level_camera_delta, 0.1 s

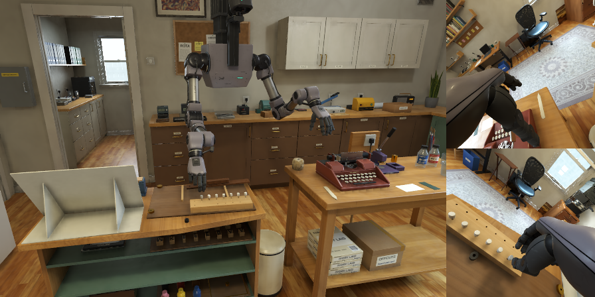R -101 528 1096, 0 100 1, 19 1 -98, 18, tips 15 30 124, 22 63 125, 5 63 125, -11 40 66, -27 38 59. L 519 352 1433, 0 100 0, -35 0 94, 96, tips 15 12 123, 26 -105 124, 5 -106 125, -16 -106 122, -40 -102 103. Base. Camera 1478, 0 30 95, 100 1 0

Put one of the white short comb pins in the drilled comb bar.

R501512500500501500501t500500500i500501500m500500500r500500499l500500499 L499500500500500500500 B500500500
